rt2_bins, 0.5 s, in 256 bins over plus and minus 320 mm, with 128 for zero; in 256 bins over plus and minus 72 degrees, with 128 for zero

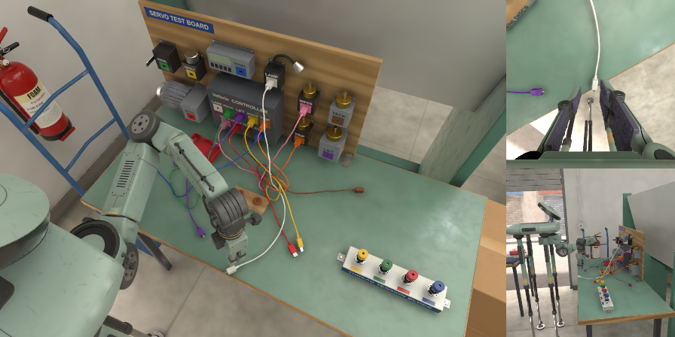R 414 -222 98, -7 5 -100, -54 -84 0, 32. Base. Camera 160 -480 1008, 48 30 -83, 45 -89 -6

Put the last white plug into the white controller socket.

0 124 126 118 128 128 123 187 128 128 128
